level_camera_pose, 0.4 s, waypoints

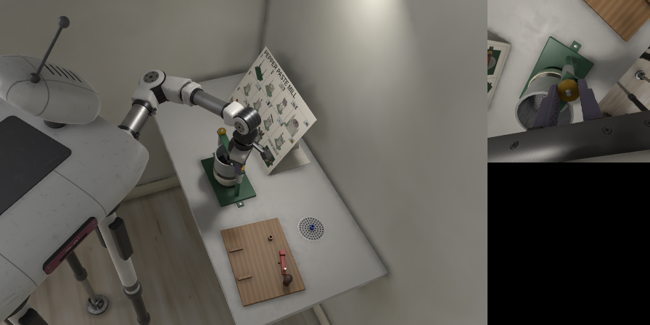R 90 1121 847, 0 100 0, -39 0 -92, 27. Camera 1304, 7 79 61, 100 -9 0
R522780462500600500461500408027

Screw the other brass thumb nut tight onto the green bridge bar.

R523780462500600500462500407037
